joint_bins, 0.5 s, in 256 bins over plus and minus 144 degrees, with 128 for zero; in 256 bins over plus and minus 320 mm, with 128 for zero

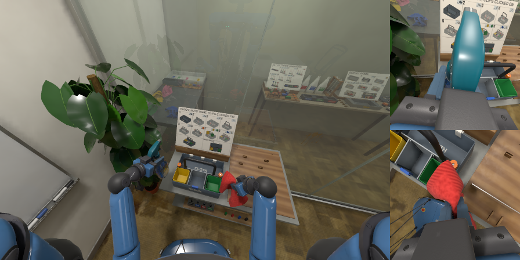R joints 10 -16 139 16 -102 -32, 389 -208 253, 38 21 -90, 48 -88 0, 13. L joints 14 -12 138 36 -74 -33, 491 191 356, 79 -38 -48, -43 -90 0, 38. Torso joints 757. Base. Camera 114 2 936, 71 0 -71, 0 -100 0

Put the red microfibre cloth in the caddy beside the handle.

128 128 128 128 128 128 11 128 128 128 128 128 128 76 128 137 138 126
